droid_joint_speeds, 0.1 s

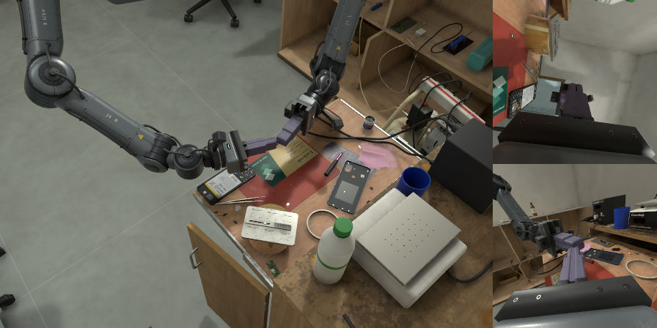R joints 65 10 -115 65 29 32 -102, 509 188 886, 0 100 0, 100 0 -1, 0. L joints 58 66 -112 101 42 20 -22, 512 219 898, 65 -76 0, 0 0 100, 0. Torso joints 374. Camera 1137 -42 1696, -58 15 -80, 27 96 -1

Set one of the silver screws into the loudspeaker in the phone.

[0.00, 0.03, 0.00, 0.03, 0.01, 0.00, -0.01, 0.89, 0.00, 0.01, 0.00, 0.00, 0.00, 0.00, 0.00, 0.98, 0.000]
